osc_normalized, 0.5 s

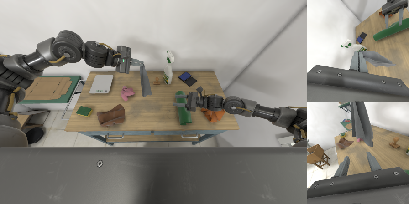R 455 -141 1034, 29 89 -34, 95 -32 -3, 52. L 563 66 1222, 43 -74 -52, -62 18 -76, 2. Base. Head 0 59. Camera 118 0 1573, 52 0 -86, 0 -100 0

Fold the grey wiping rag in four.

[0.171, 0.129, 0.014, 0.179, -0.038, 0.223, 0.17, -0.006, 0.003, 0.044, 0.001, 0.000, -0.387, 1.00, 0.000, 0.000, 0.000, 0.000, 0.000]
